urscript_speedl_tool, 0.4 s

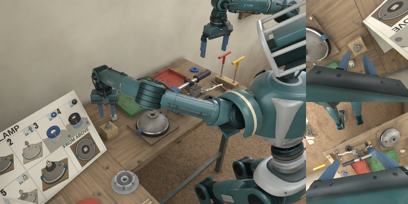R 263 515 1042, 0 100 0, -85 0 -52, 110. L -206 748 896, 0 100 0, -100 0 0, 39. Base. Camera 874, 0 61 80, 100 0 0

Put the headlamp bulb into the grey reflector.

speedl(in_tool([0.000, 0.000, 0.000, 0.00, 0.00, 0.00]), a=5) # right
rq_move(0) # right
speedl(in_tool([0.012, 0.007, 0.070, 0.00, 0.00, 0.00]), a=5) # left
rq_move(165) # left
set_base([0.000, 0.000, 0.000])
